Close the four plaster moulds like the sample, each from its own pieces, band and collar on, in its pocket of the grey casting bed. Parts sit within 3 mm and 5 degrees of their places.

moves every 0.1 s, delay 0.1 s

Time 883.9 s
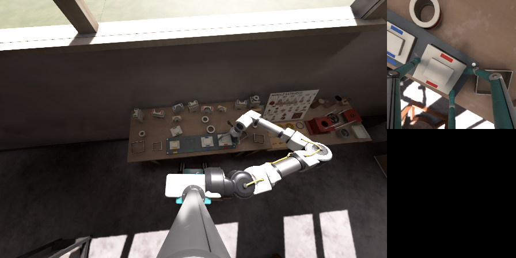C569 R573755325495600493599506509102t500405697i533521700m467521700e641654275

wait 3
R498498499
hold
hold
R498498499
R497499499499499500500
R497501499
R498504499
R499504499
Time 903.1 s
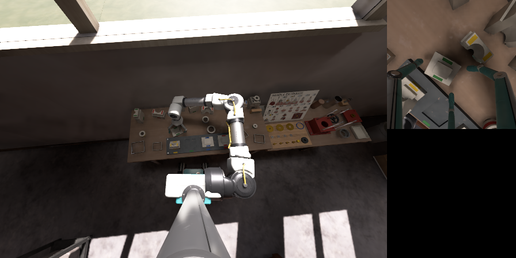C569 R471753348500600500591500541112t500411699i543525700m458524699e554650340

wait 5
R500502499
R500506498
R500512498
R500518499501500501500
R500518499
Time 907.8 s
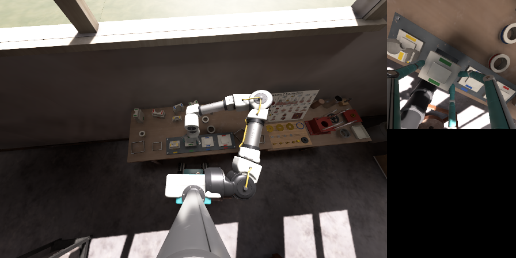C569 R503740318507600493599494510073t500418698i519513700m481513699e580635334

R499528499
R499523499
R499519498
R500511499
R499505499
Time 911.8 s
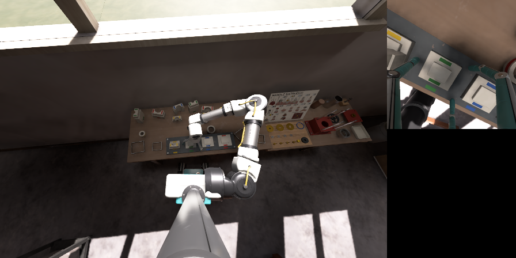C569 R504757318500600501600500510135t500402697i548529700m443535698e581645335

Rt500504501i501499499
Rm504497501
Rm505495501
R499496500m507494500
R499489500m507494500
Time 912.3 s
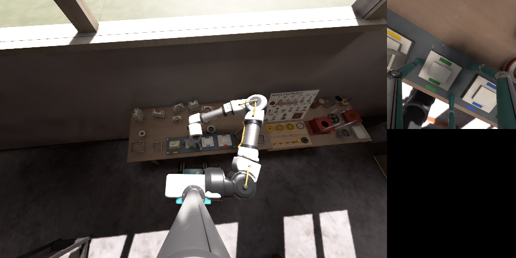C569 R504757318500600501600500510123t500408699i548528699m452528700e580645335

R498476500500499500500m502498499
R497461501500497500500m497503500
R492450507500492500500m495504500e508469493
R487444515500485500500
R479447525500475500500
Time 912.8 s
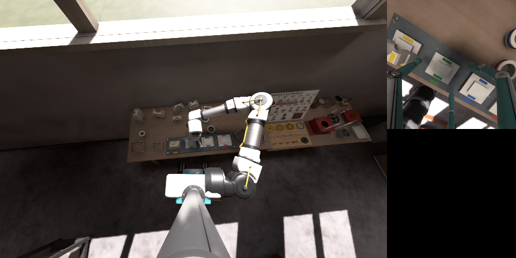C569 R502745319500600501599500515122t500408699i548528699m453527700e582639334

R471455534500466500500m499501500
R465465542500459499500
R462476547500455499500
R461486548500453499500
R460495549500452500500e469511510
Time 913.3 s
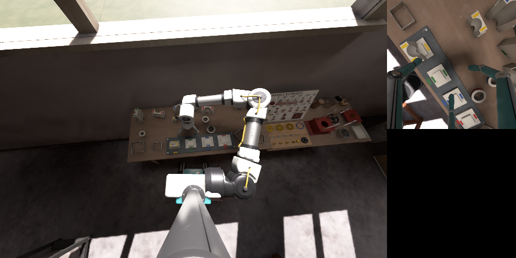C569 R490729336500600501578500563123t500408699i548528699m452528700e576632335

R460501549500452500500
R460506549500452500500
R462510547501454500500
R463514545501456500500
R468516539501461500500
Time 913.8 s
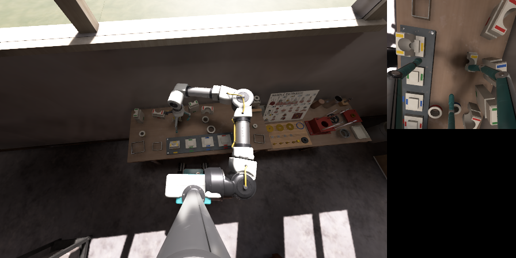C569 R474731356500600499521501598123t500408699i548528699m452528700e561638339

R474517530501469500500
R482518520501478501500
R490518511
R496518505501494501500
R498517501501498500500
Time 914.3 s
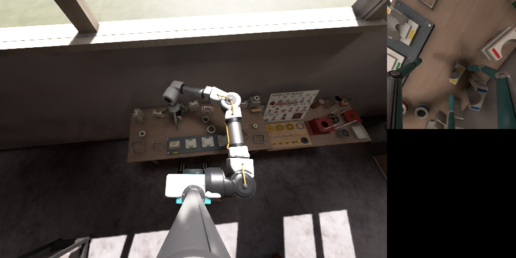C569 R466738367500600499485501599123t500408699i548528699m452528700e549647340

R499515499
R499512499
R499508499
hold
R499502499
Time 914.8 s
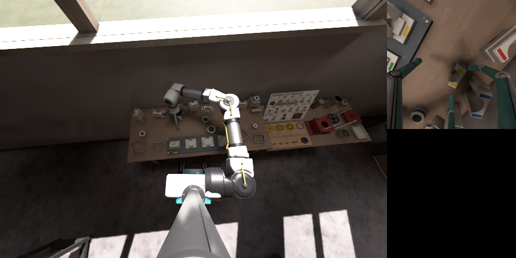C569 R466744367500600500484500599123t500408699i548528699m452528700e548650340

R499500499
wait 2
R499502499
R499507499
R500515499
R500520499
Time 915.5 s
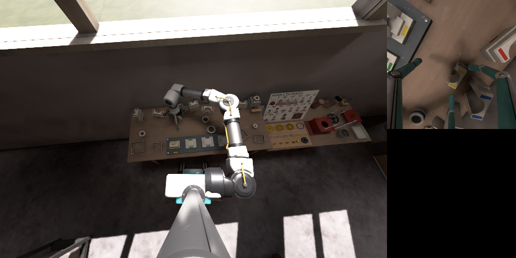C569 R466745367500600500484500599123t500408699i548528699m452528700e548651340

R500520499
R499516499
R499510499
hold
hold
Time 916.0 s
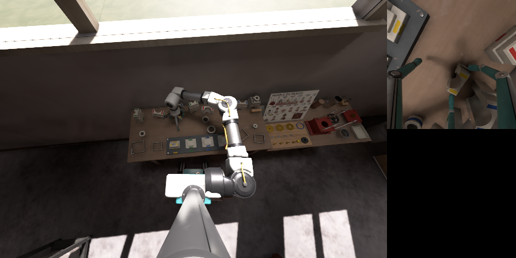C569 R466753367500600500484500599123t500408699i548528699m452528700e547655340

hold
hold
Ri483490500m517490500
Ri484491501m516491501
Ri485492501m515491501
Ri484493500m516492499
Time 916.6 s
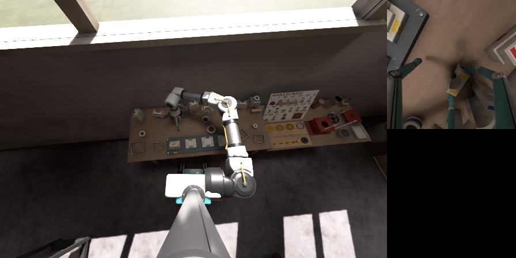C569 R466753367500600500484500599109t500408699i540522700m461521700e548656340

R499499498m517493499
Ri484496499m517496499
Rm516498499
hold
Ri484496498
hold
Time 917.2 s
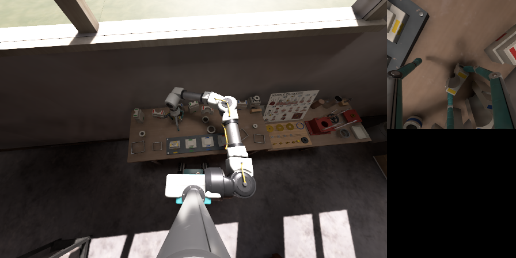C569 R466753367500600500484500599107t500408699i539520701m461518702e548655340

hold
R499493498
R499485497
R498473491
R498466483
R498464469500501500500e509473499
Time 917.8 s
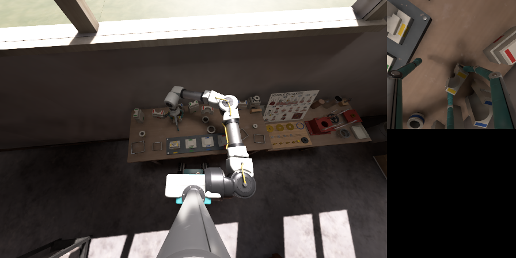C569 R466747365500600500484500599107t500408699i539519701m461518702e548653340

R497467457
R496472444500502500500
R496478436
R496484432499502499500
R496488431499503499500
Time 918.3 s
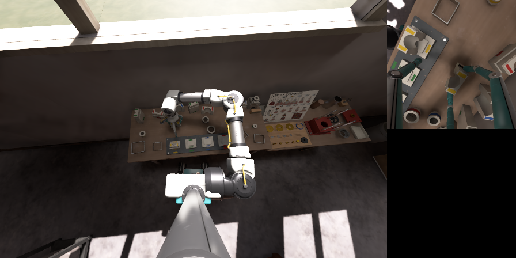C569 R465737346499600501486499599107t500408699i539519701m462518702e551644340

R496493433
R496497437500502500500
R497501447499502500500e490495499
R498504459
R499506473
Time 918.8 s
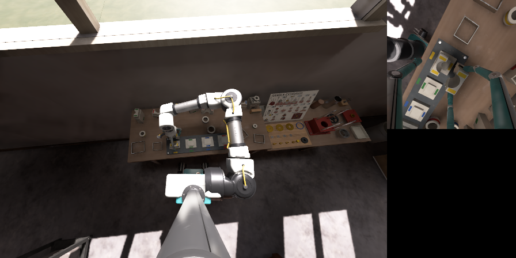C569 R464735320500600500489500599106t500408699i539519701m462518702e548639340

R498507485
R499508493
R499509497
R499509498
R499509499
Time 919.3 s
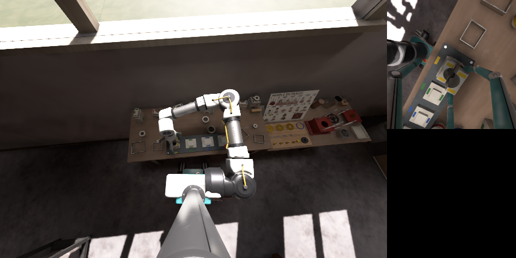C569 R464738315500600500490500599106t500408699i539519701m462518702e545640339

R499508499
R499506499
hold
R499501499501500500500
hold
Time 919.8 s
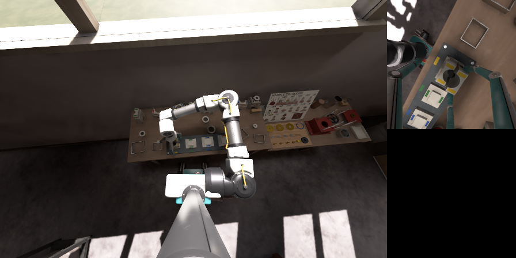C569 R464741315500600499490501599106t500408699i539519701m462518702e545642340

hold
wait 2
R498500498501500500500
R498502497
R499504496
R499505496
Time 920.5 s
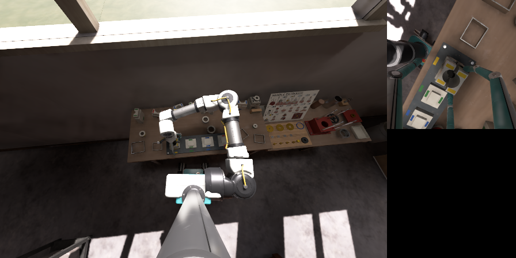C569 R463741315500600501490499599106t500408699i539519701m462518702e544642339

R499505497
R499506498
R499505497
R500504497501500500500
R500502497
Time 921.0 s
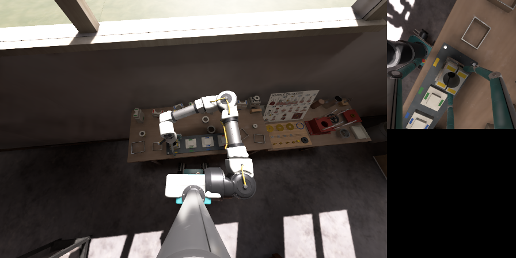C569 R463744314500600501490499599106t500408699i539519701m462518702e543643340

R499503497
R499504498
R499504498
R499503499
hold
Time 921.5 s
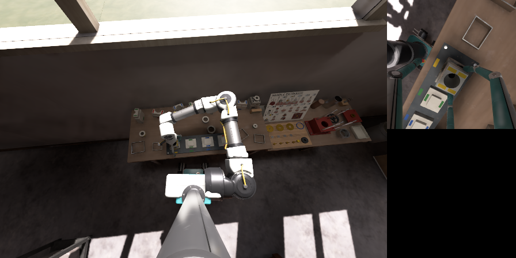C569 R463745313500600502490498599106t500408699i539519701m461518702e543644340

R499499499
hold
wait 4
Rt500509501i516509500m484509500
Rt500513502i521512499m479512499
Rt500513502i521512499m479512499
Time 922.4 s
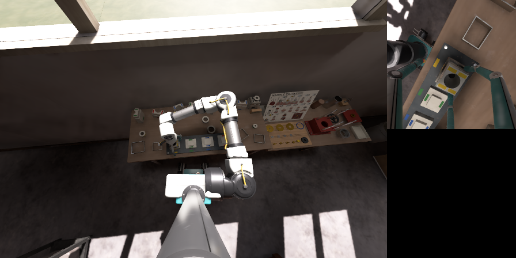C569 R463745313500600502490498599113t500414700i546524702m455523702e543644340

Rt500512501i508506498m492506498
Rt500510500i496500499m503501499
Rt500509499i493498499m507499499
Rt500509499
Rt500508499i497500500
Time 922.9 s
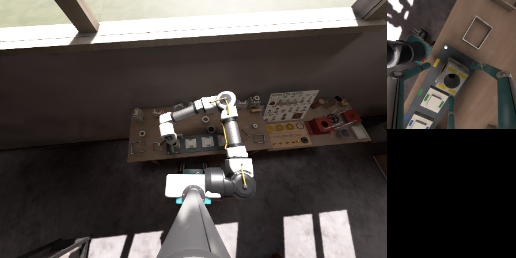C569 R463745313500600501490498599115t500433701i554530699m446530700e543644340

hold
Ri499500500
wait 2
R499493499
R499486499
R499479499
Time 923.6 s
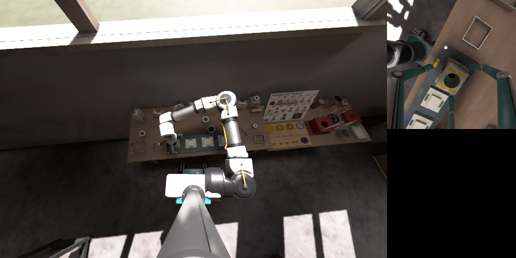C569 R463744313500600501490498599109t500439700i552530699m447530700e543643340

R500476501
R504475508
R509475517501498500500
R517476532502496500500
R524478545503495500500
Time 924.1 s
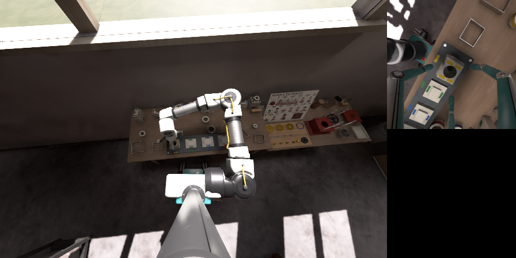C569 R466735317499600502488498599109t500439700i552530699m447530700e547638339

R530480558504494500500
R535481566505493500500
R538483570505492500500e548493493
R539484572505492501500
R539486573505492501500
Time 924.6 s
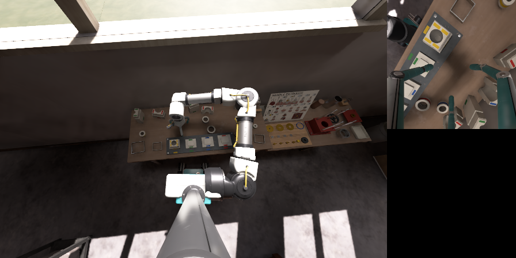C569 R479727343498600508479492597109t500439700i552530699m447530700e565635338

R539487573506492501500
R539488573506492501500
R538489572506492501500
R536491567505493501500
R532493559505493501500e517506495
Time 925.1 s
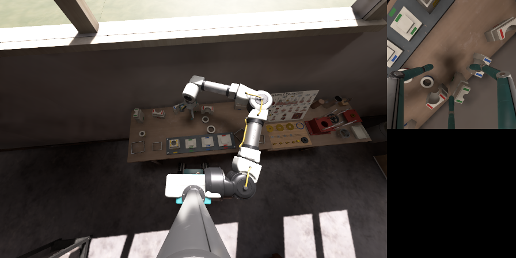C569 R494722374495599514468485594109t500439700i552530699m447530700e580636334

R525496545504495500500e510504497
R517498532503496500500e506502498
R509501518e504503499
R503504508e502504500
R500508502e503508500
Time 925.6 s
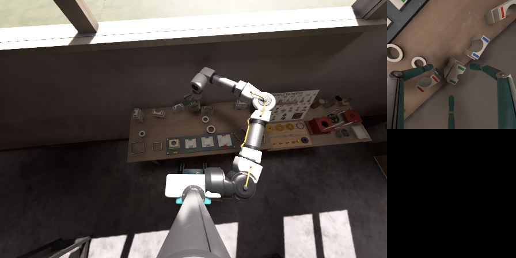C569 R503721391493598517462481591109t500439700i552530699m447530700e584638333

R499510499e501509501
R499510499e500507501
R499508499
R499505499
hold
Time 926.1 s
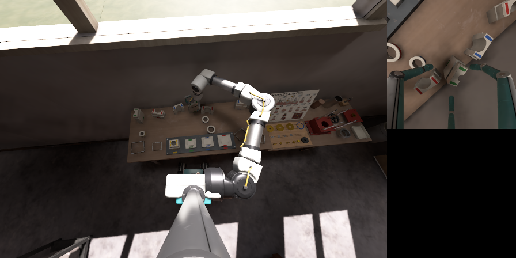C569 R503725391493598518462481591109t500439700i552530699m447530700e584639333

hold
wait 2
R499501498
R499504498501500500500
R499512498
R499519498
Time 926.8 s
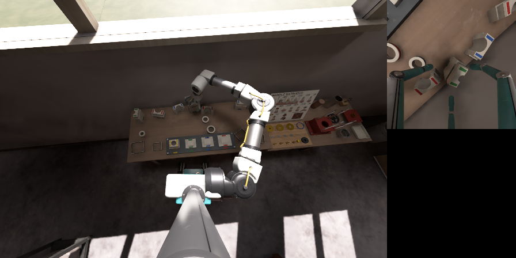C569 R503726391493598518462481591109t500439700i552530699m447530700e584640333

R498525499
R498526499
R499522499
R499515499
R499508499
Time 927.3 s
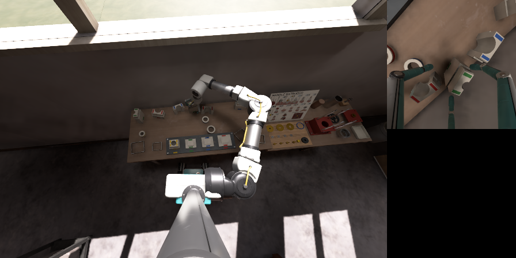C569 R503736391493598518462480591109t500439700i552530699m447530700e583645334

hold
hold
hold
Ri490494500m510494500
Ri481489500m520489500
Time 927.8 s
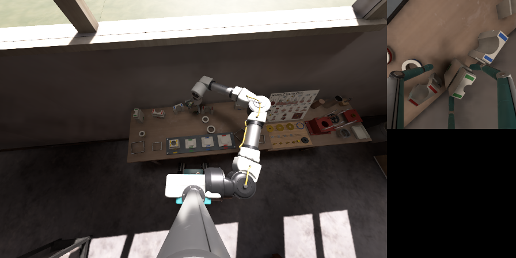C569 R503738391493598518462480590108t500439700i552530699m447530700e583646334

Ri482490501m519489500
Ri483491500m518490499
Ri480492499m521492498
Ri481494498m521494498
Ri481496498m521496498
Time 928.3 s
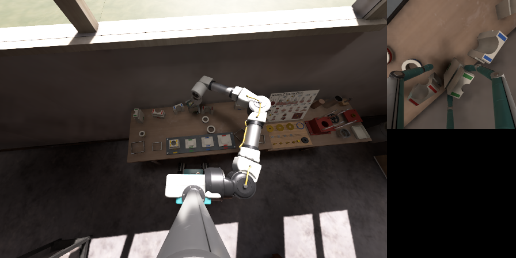C569 R503738391492598519462480590091t500439700i543520701m458520701e583646334

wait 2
R499493498
R499485496
R498473490500501500500
R497464482
R496463468500503500500
R495467455500504500500
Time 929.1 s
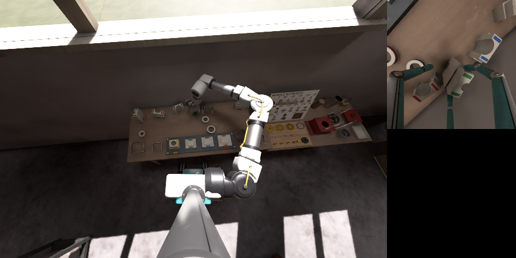C569 R503731388493598518463480591090t500439700i544519701m458519701e585642333

R494474443500506500500e513479491
R494479436500506500500e512480491
R493484431500506500500e508480492
R494488430500507500500e506483493
R494491429499507500500e502485495
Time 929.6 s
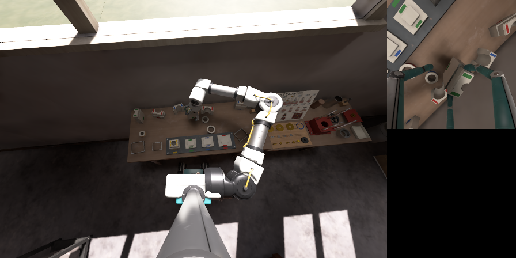C569 R501722366494598520470479593090t500439700i544519701m458519701e589634330

R494493429499507500500e498487497
R493495428499507500500e493489500
R493497429500507500500e488487501
R493498429500507500500
R493499430500506500500
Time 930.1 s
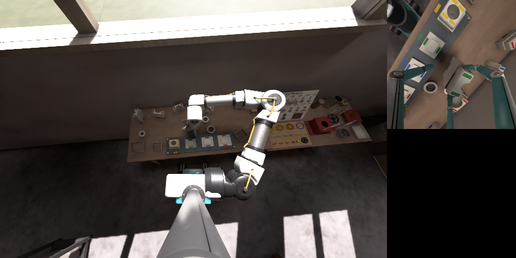C569 R499720337496598520480479596090t500439700i544519701m458519701e587627329

R494500433499506500500
R494502439499506500500
R495503450499505500500e471492506
R496503462e476496505
R498504476500502499500e484498504
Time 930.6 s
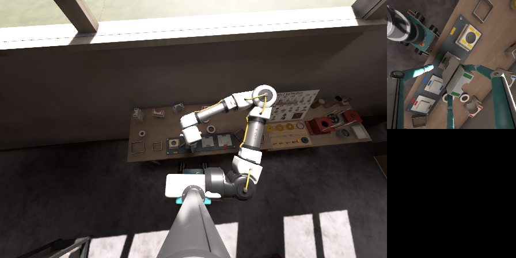C569 R497720311497598520488480597090t500439700i544519701m458519701e575623332

R499505487e491502503
R499506495e496504502
R499507497e502505503
R499507498e501506502
R499506498e502505502
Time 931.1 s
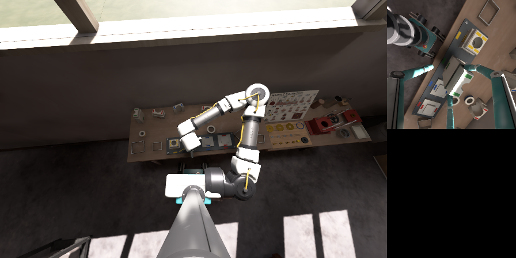C569 R497723305498598520490480597090t500439700i544519701m458519701e569623334

R499505499e501504501
R499504499e502503501
R499502499e503503501
Re503501500
hold
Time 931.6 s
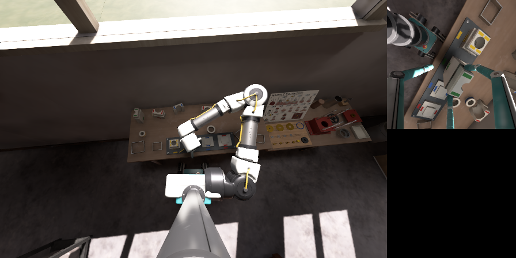C569 R497726305498598520490480597090t500439700i544519701m458519701e569625335

hold
hold
hold
R498499500500500501500
R498500502
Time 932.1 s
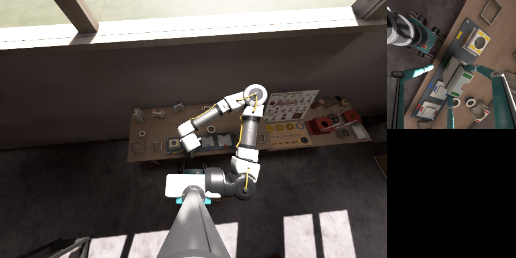C569 R497726305498598520490480597090t500439700i544519701m458519701e568625335

R498502502
R498503502500501500500
R498504501
R498505500
R499505500
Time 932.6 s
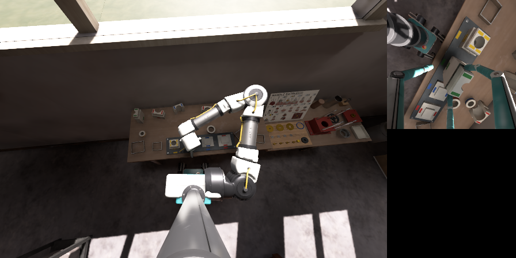C569 R496728306498598519490480598090t500439700i544519701m458519701e569627335

R499505500
hold
R498502500
R499502500
R499503500
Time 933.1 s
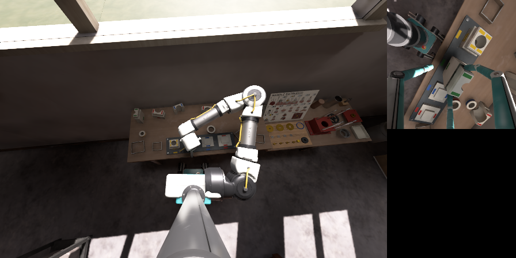C569 R496730307498598519491481598090t500439700i544519701m458519701e569628336

R499503499
hold
R499498499
hold
hold
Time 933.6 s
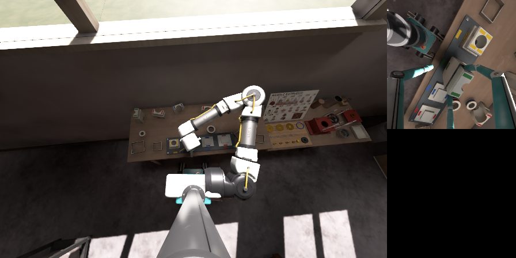C569 R496731307498598520491480598090t500439700i544519701m458519701e568629336

hold
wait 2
Rt500487500i514508500m486508500
Ri521512499m479512499
Ri521512499m479512499
R499500499i517512498m482512498
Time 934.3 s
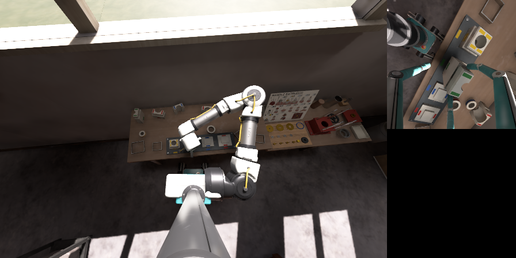C569 R496730307498598520491480598115t500428700i555526701m447526701e569629336

Ri504506499m494507499
Ri498503500m500504500
Rm504500500
Ri497500500
hold
